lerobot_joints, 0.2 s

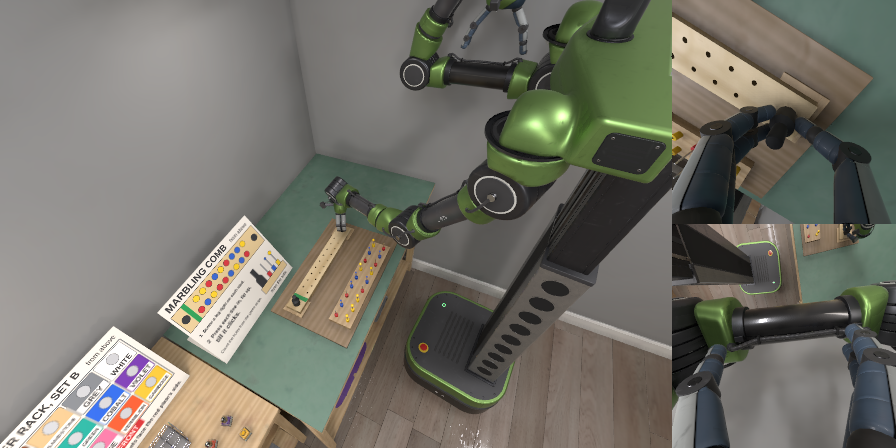R joints 0 78 130 0 112 0, 261 -220 1525, 0 0 -100, 100 0 0, 126, tips 0 -75 146, 12 74 147, -12 74 147. L joints -15 28 58 21 -67 130, 625 64 856, -10 19 -98, 49 -84 -22, 19, tips 0 19 145, 12 -17 146, -12 -17 146. Torso joints 726. Base. Camera 77 759 1898, 42 -50 -76, -83 -55 -9
{"right_j1.pos": -0.4, "right_j2.pos": 78.5, "right_j3.pos": 129.9, "right_j4.pos": -0.2, "right_j5.pos": 111.7, "right_j6.pos": 0.2, "right_grip.pos": 100, "right_thumb_x.pos": 0.0, "right_thumb_y.pos": -74.8, "right_thumb_z.pos": 145.6, "right_index_x.pos": 11.5, "right_index_y.pos": 73.6, "right_index_z.pos": 146.7, "right_middle_x.pos": -11.5, "right_middle_y.pos": 73.6, "right_middle_z.pos": 146.7, "left_j1.pos": -14.8, "left_j2.pos": 28.0, "left_j3.pos": 57.6, "left_j4.pos": 20.5, "left_j5.pos": -66.6, "left_j6.pos": 129.5, "left_grip.pos": 15, "left_thumb_x.pos": 0.0, "left_thumb_y.pos": 19.2, "left_thumb_z.pos": 144.6, "left_index_x.pos": 11.5, "left_index_y.pos": -17.1, "left_index_z.pos": 146.4, "left_middle_x.pos": -11.5, "left_middle_y.pos": -17.2, "left_middle_z.pos": 146.3, "t1.pos": 726.2, "forward.pos": 0.0, "left.pos": 0.0, "turn_left.pos": 0.0}

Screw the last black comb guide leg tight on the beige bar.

{"right_j1.pos": -0.4, "right_j2.pos": 78.5, "right_j3.pos": 129.9, "right_j4.pos": -0.2, "right_j5.pos": 111.6, "right_j6.pos": 0.3, "right_grip.pos": 100, "right_thumb_x.pos": 0.0, "right_thumb_y.pos": -74.8, "right_thumb_z.pos": 145.6, "right_index_x.pos": 11.5, "right_index_y.pos": 73.6, "right_index_z.pos": 146.8, "right_middle_x.pos": -11.5, "right_middle_y.pos": 73.6, "right_middle_z.pos": 146.8, "left_j1.pos": -14.0, "left_j2.pos": 30.9, "left_j3.pos": 52.8, "left_j4.pos": 28.1, "left_j5.pos": -82.2, "left_j6.pos": 90.8, "left_grip.pos": 3, "left_thumb_x.pos": 0.0, "left_thumb_y.pos": 7.3, "left_thumb_z.pos": 140.3, "left_index_x.pos": 11.5, "left_index_y.pos": -6.4, "left_index_z.pos": 142.9, "left_middle_x.pos": -11.5, "left_middle_y.pos": -6.3, "left_middle_z.pos": 142.7, "t1.pos": 726.2, "forward.pos": 0.0, "left.pos": 0.0, "turn_left.pos": 0.0}
